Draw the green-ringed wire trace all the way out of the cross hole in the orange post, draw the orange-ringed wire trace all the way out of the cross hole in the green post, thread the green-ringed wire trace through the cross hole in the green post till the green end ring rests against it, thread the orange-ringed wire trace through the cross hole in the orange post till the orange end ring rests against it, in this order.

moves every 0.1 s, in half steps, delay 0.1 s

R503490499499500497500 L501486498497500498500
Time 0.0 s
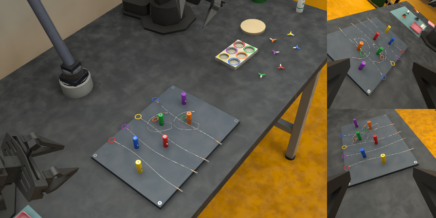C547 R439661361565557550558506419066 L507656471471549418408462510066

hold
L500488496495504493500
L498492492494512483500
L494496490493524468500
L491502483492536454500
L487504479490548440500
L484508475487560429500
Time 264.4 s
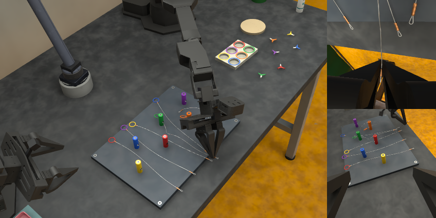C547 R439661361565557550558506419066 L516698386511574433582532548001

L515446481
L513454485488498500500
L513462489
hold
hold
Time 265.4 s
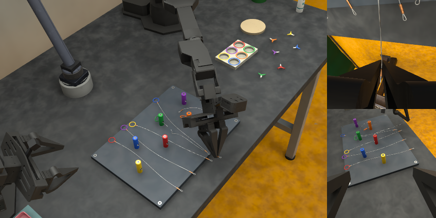C547 R439661361565557550558506419066 L517696384512571431583532546001

L462466481498534471500
L462466478497536469500
L461466476496538466500
L464466475496538466500
L465466476495538465500
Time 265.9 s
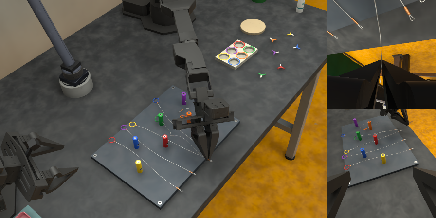C547 R439661361565557550558506419066 L511696382509571430596513526001

L464466478492538466500
L465454480488538464500
L463440479483536465500
L461440480481536464500
L459444479482536467500
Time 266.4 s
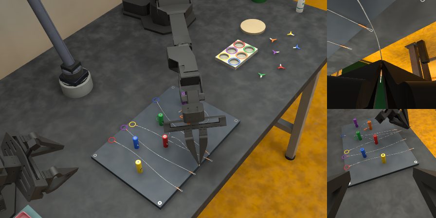C547 R439661361565557550558506419066 L505696379507569428599489500001

L456450480485538466500
L454464479486538467500
L453474482489536466500
L449480485490536465500
L446482486490536465500
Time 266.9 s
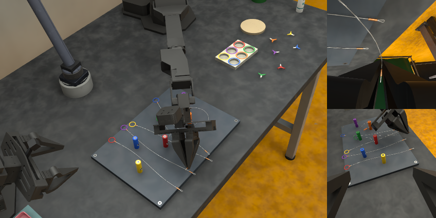C547 R439661361565557550558506419066 L498696376504564423591466476001

L446480486487536465500
L447478488487532470500
L449476489487530474500
L450470490489526478500
L453464490491522483500
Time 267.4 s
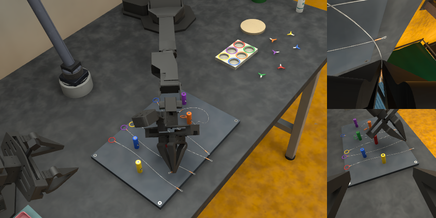C547 R439661361565557550558506419066 L489697375500561420573446459001

L452466491493518487500
L451466493493516487500
L451466493495516488500
L452468496495516488500
L462468499496512491500
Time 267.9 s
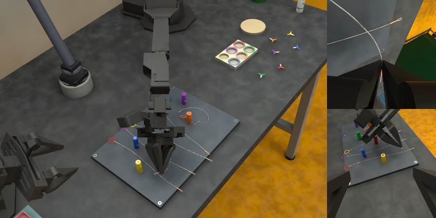C547 R439661361565557550558506419066 L481697375496561421562440450001

L474466501497508494500
L490462501497502498500
L501456503497498501500
L507454504498496503500
L509452505498496503500
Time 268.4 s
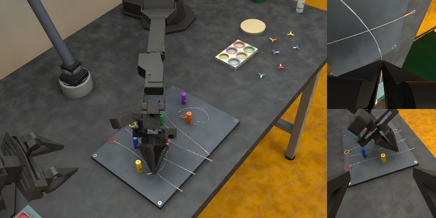C547 R439661361565557550558506419066 L477699376495564423559440446001

L513450505498494503500
L517444503497494505500
L522442501497492505500
L526444499496490507500
L529450498496490507500
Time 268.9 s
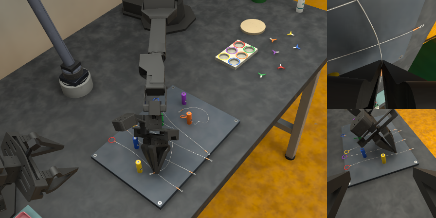C547 R439661361565557550558506419066 L479703378496568427562444444001

L526456499496490507500
L523458499496490507500
L519458499
hold
hold
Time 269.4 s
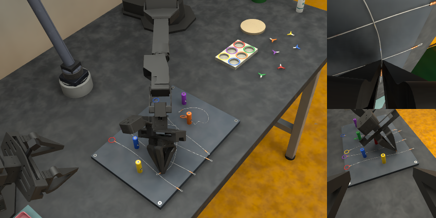C547 R439661361565557550558506419066 L482705380497571429566449446001

L508440491
hold
hold
hold
hold
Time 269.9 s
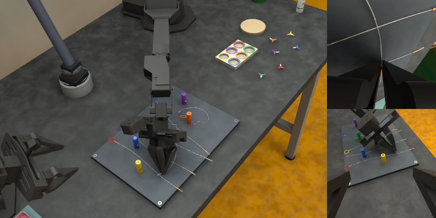C547 R439661361565557550558506419066 L483706380497571430567449446001

hold
hold
hold
hold
hold
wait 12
